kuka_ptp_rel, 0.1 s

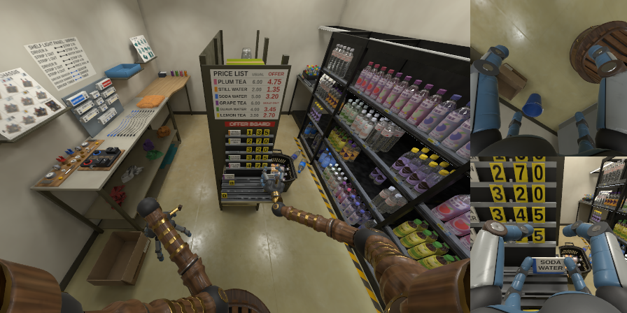R joints 53 48 -119 76 -66 -53 -97, 843 -250 142, 100 0 -3, -2 -71 -70, 95, tips 0 -54 178, 51 0 177, 4 60 179, -61 -4 179. L joints 101 -25 -65 121 -24 -108 44, 445 354 99, 0 0 -100, 0 -100 0, 195, tips 0 110 179, 110 0 179, 0 -110 179, -110 0 179. Torso joints 543. Base. Head 0 43. Camera 119 -2 973, 73 0 -68, 0 -100 0

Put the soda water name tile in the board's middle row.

R: PTP_REL {A1 0.38, A2 0.19, A3 -0.09, A4 0.76, A5 0.18, A6 -0.09, A7 -0.44}
R: GRIP(80.1)
